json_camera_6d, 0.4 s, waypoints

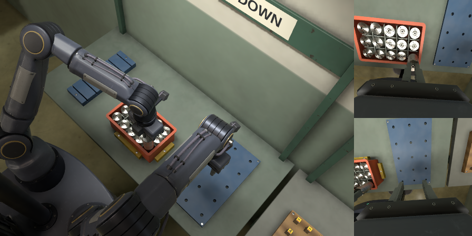R 88 143 987, -3 49 87, 72 61 -32, 50. L -98 60 1081, -2 49 87, 72 61 -32, 8. Base. Camera 1138, 3 -49 -87
{"right": {"position": [0.088, 0.143, 0.987], "rotation": [0.692, -0.621, 0.367, 0.721, 0.614, -0.321], "gripper": 0.050}, "left": {"position": [-0.098, 0.060, 1.081], "rotation": [0.692, -0.621, 0.369, 0.722, 0.611, -0.324], "gripper": 0.008}, "base": [0.000, 0.000, 0.000]}

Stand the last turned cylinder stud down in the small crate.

{"right": {"position": [0.088, 0.143, 0.987], "rotation": [0.692, -0.621, 0.367, 0.721, 0.614, -0.321], "gripper": 0.050}, "left": {"position": [-0.098, 0.076, 1.110], "rotation": [0.691, -0.621, 0.369, 0.722, 0.612, -0.323], "gripper": 0.000}, "base": [0.000, 0.000, 0.000]}
